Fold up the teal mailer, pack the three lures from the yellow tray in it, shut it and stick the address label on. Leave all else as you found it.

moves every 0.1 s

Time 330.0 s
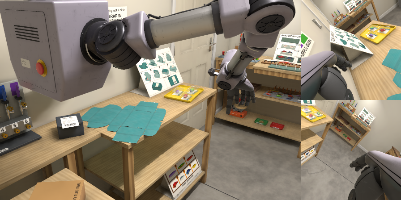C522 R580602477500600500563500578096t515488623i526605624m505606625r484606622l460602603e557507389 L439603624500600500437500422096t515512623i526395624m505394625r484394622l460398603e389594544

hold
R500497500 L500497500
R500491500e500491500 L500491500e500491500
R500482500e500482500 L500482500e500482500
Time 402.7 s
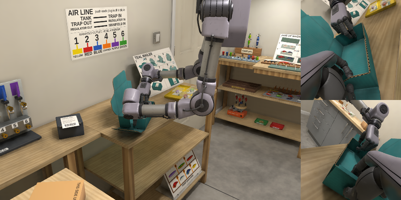C522 R492651590496599489473488404004t515533624i521552625m505552625r488543555l472540551e574600612 L479654540504600504517503401000t514462608i521450609m505455563r488457556l472460551e550600483

R500506500
R500506500
R500507499
R500510499
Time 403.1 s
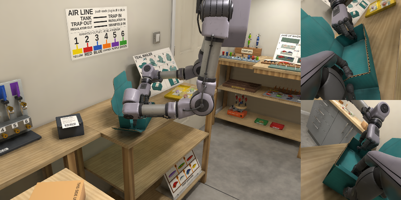C522 R492652590496599488473488405004t515532624i521551625m505552624r488543555l472540551e574600612 L479654540504600504516503401000t514462608i521450609m505455563r488457556l472460551e550600483

R500512500
R501515500
R501517500
hold
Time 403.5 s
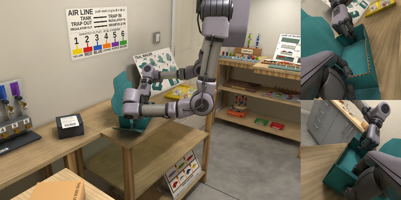C522 R492652590495599489474488404004t516532624i521551625m505551624r488543554l472540551e575600611 L479654540504600504516503401000t514462608i521450609m505455563r488457556l472460551e550600483

hold
hold
hold
R501515499501501497500t503530487i499486493m500488493 Lt502492496i499508495
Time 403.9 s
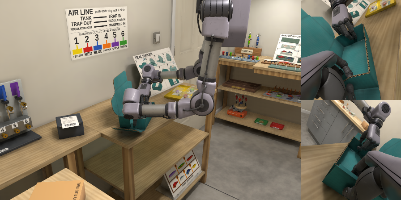C522 R492652590494599489474488404004t516532624i521551625m505551624r488543554l472540551e575600611 L479654540504600504516503401000t514462608i521450609m505455563r488457556l472460551e550600483

R501514499503501496500t503533485i499484492m500486492 L502502501t500501500i500501500
R500513499504501496500 Li500499500
R500512498504500496500t503533485 L502502501t500501500
R500511498503500497500 L501501500t500501500i500498500
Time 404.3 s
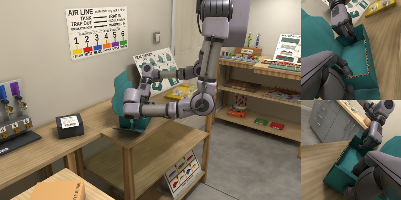C522 R492652590497600495473494404003t516533624i521551625m505551624r488543554l472540551e574600610 L479654541504600504517504401000t513464608i521449610m505455563r488457556l472461550e551600484

R500509498503501497500 L501499500t500502500i500498500
L501495499t501506500i501495500m500500501l500500501
R500509499501500498500 L501489499t501508500i501490500m500501505r500502504l500501505
L503481498501502500500t502510500i501487500m500502507r500501505l501502505
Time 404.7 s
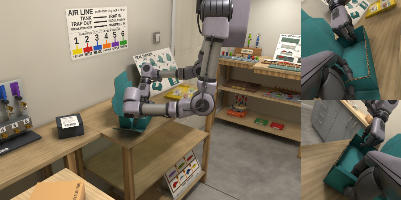C522 R492652590499600498473498404003t516533624i521551625m505551624r488543555l472540551e573600609 L480652541504600504517503401004t514469608i522444609m505455564r488457557l472461552e551600483

L504473498502503500500i501490500m500502508r500501505l501502505
L506464496504507501500t501503500m500500506r500501505l500501504
L506460494505511502500m500499504r500501505l500500503
L503462489508515503500t500499500r500501504
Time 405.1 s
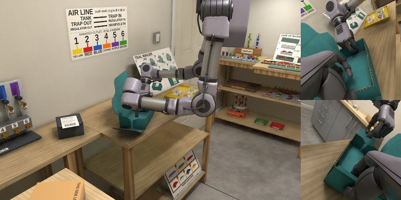C522 R492652590499600498473498404003t516533624i521551625m505551624r488543555l472540551e573600609 L482638540503600509507509401015t515475608i523434609m505457573r489459564l473463558e550600479

L499468486509517503500r500501502l500500501
L497476485508516503500m500500501l500500501
L497483488507513502500
L498492493504507501500
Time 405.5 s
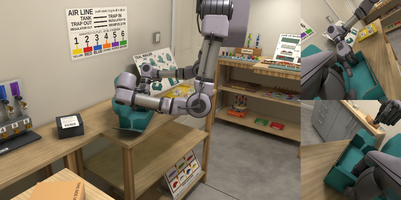C522 R492652590499600498473498404003t516533624i521551625m505551624r488543555l472540551e573600609 L481627535502598520485520403014t515474608i523434609m505456574r489460566l473463559e544598472

L499497497
hold
hold
Lt500500501i500498502
Lt500506508i501491510m500499511
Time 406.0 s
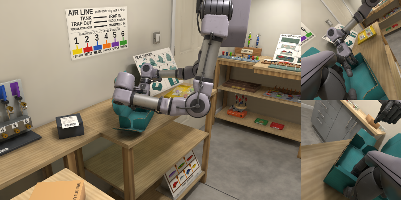C522 R492652590499600498473498404003t516533624i521551625m505551624r488543555l472540551e573600609 L481626535502598521483521404015t515474609i523432611m505456575r489460566l473462560e543597471

Lt500519516i502476516m500488533
Lt500529514i503469512m500459547
Lt500531506i502473504m500446538
Li501487500m500451517
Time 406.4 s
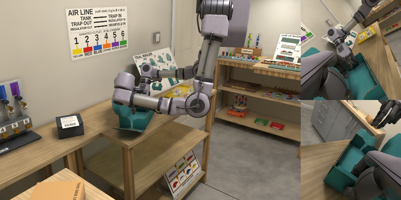C522 R492652590499600498473498404003t516533624i521551625m505551624r488543555l472540551e573600609 L481626535502598521483521404087t515506624i526397625m505412625r489460566l473462560e543597472

Li501494498m500473502
Li500498499m500488499
hold
Li500499500
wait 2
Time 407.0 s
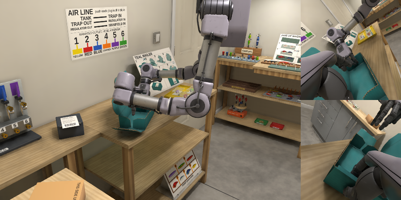C522 R492652590499600498473498404003t516533624i521551625m505551624r488543555l472540551e573600609 L481626535502598521483521404096t515512623i526394624m505393625r489460566l473462560e543597472

hold
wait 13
L496504488502500499500t500495501i500504501m500501500
L492509474505499499500t500491501i499507501m500504500
L487513458507498498500t500489501i499510501m500508500
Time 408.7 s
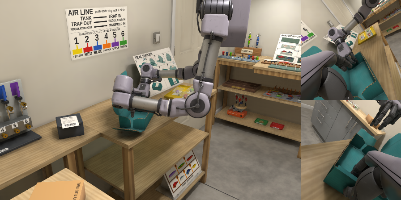C522 R492652590499600498473498404003t516533624i521551625m505551624r488543555l472540551e573600609 L479628530503597524483524404096t515507624i526398625m505395625r489460566l473462560e543596467

L485516451509498498500t500489500i499510500m500510500
L483518447509498498500t500489500i499510500m500511500
L483520447509498498500t500494500i499510500m500511500
L484522447510498498500t500494500i500505500m500511500
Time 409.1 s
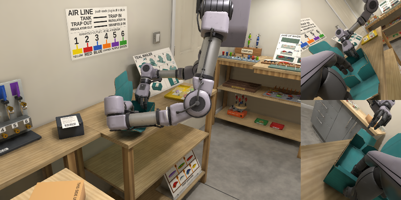C522 R492652590499600498473498404003t516533624i521551625m505551624r488543555l472540551e573600609 L472635509506593537487538408070t515494624i524412625m505408625r489460566l473462560e539590455

L485527452510498499500t500495500i500505500m500505500
L490536468509499499500i500503500m500505500
L495543484508500499500t500495500m500502500
L502531504506501499500t500499500m500501500
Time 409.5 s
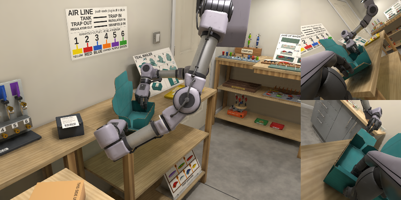C522 R492652590499600498473498404003t516533624i521551625m505551624r488543555l472540551e573600609 L468649495507586551490552415058t515489624i524416625m505415625r489460566l473462560e528588457

L505507519502503500500t500499500i500501500m500501500
L506491525499504500500t500501500
L505482522499503500500
L505481522500503500500
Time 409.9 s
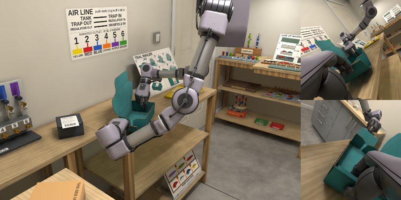C522 R492653590499600498473498404003t516533624i521551625m505551624r488543555l472540551e573600609 L470647503509585553487553416056t515489624i524417625m505418625r489460566l473462560e530590460

L505481524500503500500
L506483526499503500500
L506485527499503499500
L507487527500503499500m500500501
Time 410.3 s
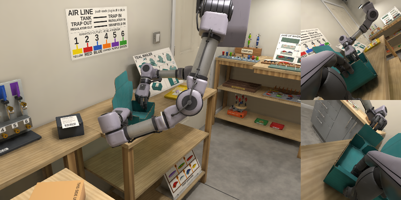C522 R492653590499600498473498404003t516533624i521551625m505551624r488543555l472540551e573600609 L472639513511585552483553417057t515489624i524417625m505416625r489460566l473462560e534592462

L507489528
L507492529500502500500
L507494529
L508496529m500501500
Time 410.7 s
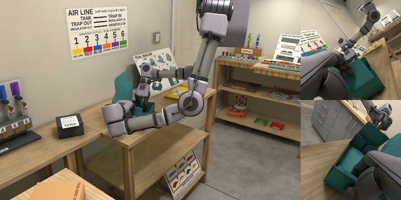C522 R492653590499600498473498404003t516533624i521551625m505551624r488543555l472540551e573600609 L475635525512585552481553417057t515489624i524417625m505417626r489460566l473462560e536595468

L508498529
L507503528
L506508526i500499500
L505512522
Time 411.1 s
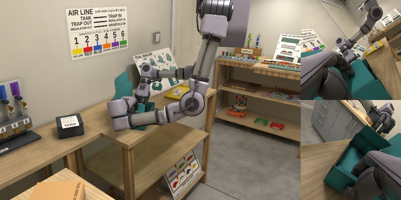C522 R492653590499600499473498404003t516533624i521551625m505551624r488543555l472540551e573600609 L478637537512585552481553417056t515489624i524419625m505417626r489460566l473462560e539597475

L504514518i500498500
L502514512
L501511508m500497500
L501507504
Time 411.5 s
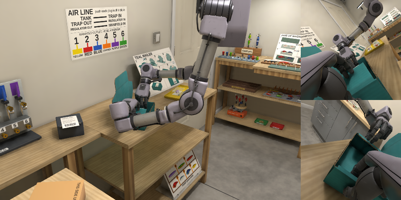C522 R492653590499600499473498404003t516533624i521551625m505551624r488543555l472540551e573600609 L479642543512585552481553418057t515489624i524417625m505418625r489460566l473462560e539598480

hold
hold
hold
L500503500494500501500t500497500i500503500m500502500
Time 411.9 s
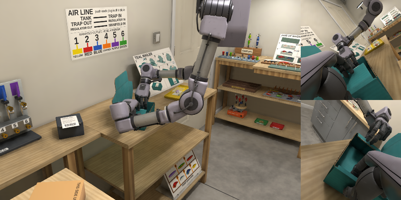C522 R492653590499600498473498404003t516533624i521551625m505551624r488543555l472540551e573600609 L479642544512585552481553418058t515489624i524417625m505416625r489460566l473462560e539598481

L500506501488500502500t500493500i499506500m500506500
L501508501485500503500t500490500i499509500m500510500
L501509500484500504500t500489500i499511500m500512500
L500509500485500503500t500501500i500502500m500502500
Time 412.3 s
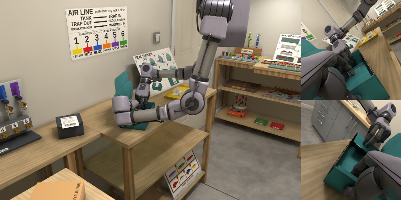C522 R492653590499600498473498404003t516533624i521551625m505551624r488543555l472540551e573600609 L479646543508594534479535409043t515481624i523425626m505423625r489460566l473462560e541599482

L500509500486500503500t501496499i500500499m500500499r500500499l500500499
L500508500488500503500r500500498l500500498
L500506498490500502500t500492499i500504499m500504499
L500505497493500501500
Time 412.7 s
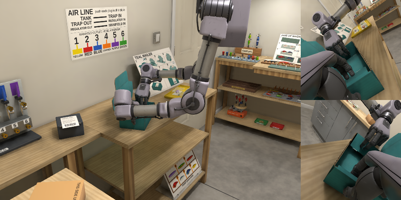C522 R492653590499600498473498404003t516533624i521551625m505551624r488543555l472540551e573600609 L479649543504598517478518404038t515477623i523425624m505423624r489460564l473462558e541599484

L501505497496500501500t500496500i500504500r500499499
L501503497497500501500i500503500l500499499
L500502496496500501500t501497500i500503500m500503500
L500501496496500500500i500503500
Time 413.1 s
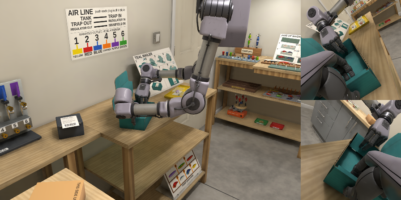C522 R492652590499600498473498404003t516533624i521551625m505551624r488543555l472540551e573600609 L479650542503599512478512403032t515474624i523427625m505426624r489459563l473462557e542599485

L500501496496500500500t500498500i500504500m500503500
L500500497497500501500t500498500i500505500m500503500
L500500498498500501500m500504500
Lt500498500
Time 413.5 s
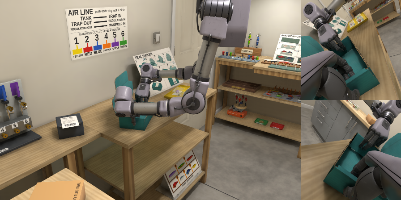C522 R492652590499600498473498404003t516533624i521551625m505551624r488543555l472540551e573600609 L479650541502600508478508403028t516471623i523429625m505427625r489459563l473462557e542599485

Lt500498499i500505499m500504499
R500500499500500500500 L500500499t500498499i500505499m500504499
hold
Lt500498500
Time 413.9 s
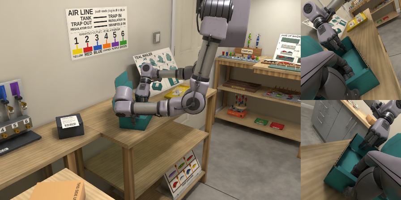C522 R492652589499600499473498404003t515533624i521551625m505551624r488543555l472540551e573600608 L479650541502600507478507403026t516471623i523430625m505430625r489459563l473462557e542599485

Lt500496500i500504500r500500499
Lt500494499m500503499l500500499
Lt500492498i500505499m500504499
Lt501491498i499507499m500505499r500500499
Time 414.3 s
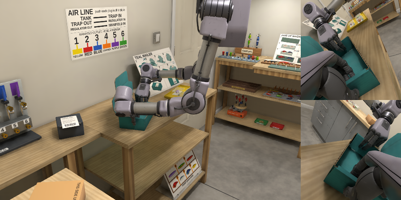C522 R492652589499600498473498404003t515533624i521551625m505552624r488543555l472540551e573600608 L479650541502600507478507403025t515470623i522431625m505430625r489459562l473462556e542599485

L499500499t501490498m500505499
Lt501489497i499507498m500505499r500500499l500500499
Lt501488497i499508498m500506499r500500499
Lt501488496i499509498m500506498
